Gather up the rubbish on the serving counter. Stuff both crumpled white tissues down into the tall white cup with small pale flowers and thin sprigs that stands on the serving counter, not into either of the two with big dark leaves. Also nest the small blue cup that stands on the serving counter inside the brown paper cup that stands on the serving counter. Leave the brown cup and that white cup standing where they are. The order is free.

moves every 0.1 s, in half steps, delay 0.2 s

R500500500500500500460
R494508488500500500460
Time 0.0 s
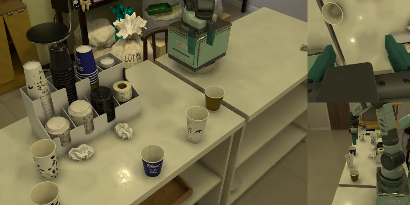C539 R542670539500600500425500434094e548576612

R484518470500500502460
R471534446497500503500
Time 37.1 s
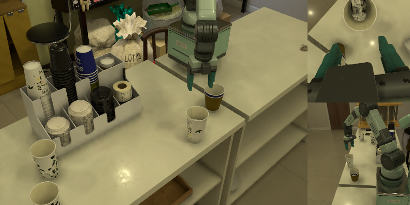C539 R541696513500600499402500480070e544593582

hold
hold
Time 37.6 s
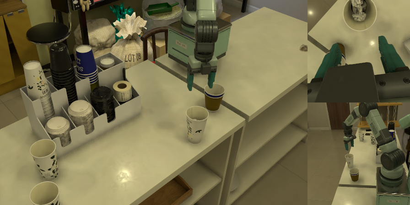C539 R541696513500600500402500480070e544593582

done
